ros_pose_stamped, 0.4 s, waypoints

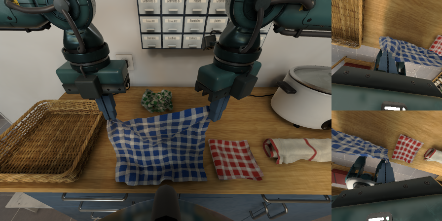R 348 -114 1134, 0 0 -100, 50 -87 0, 0. L 353 131 1131, 0 0 -100, 1 -100 0, 1. Base. Head 0 42. Camera 113 0 1358, 74 0 -67, 0 -100 0
right_pose: {position: {x: 0.3478, y: -0.1137, z: 1.1340}, orientation: {x: -0.966, y: -0.257, z: -0.001, w: 0.000}}
right_gripper: {position: 0.0003}
left_pose: {position: {x: 0.3533, y: 0.1311, z: 1.1315}, orientation: {x: 1.000, y: 0.004, z: 0.000, w: 0.001}}
left_gripper: {position: 0.0015}
base: {forward: 0.0000, left: 0.0000, turn_left: 0.000}
head: {pan: 0.001, tilt: 0.733}

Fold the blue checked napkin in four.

right_pose: {position: {x: 0.3781, y: -0.1138, z: 1.1093}, orientation: {x: -0.967, y: -0.257, z: -0.002, w: 0.000}}
right_gripper: {position: 0.0000}
left_pose: {position: {x: 0.3833, y: 0.1316, z: 1.1070}, orientation: {x: 1.000, y: 0.005, z: 0.001, w: 0.001}}
left_gripper: {position: 0.0000}
base: {forward: 0.0000, left: 0.0001, turn_left: 0.000}
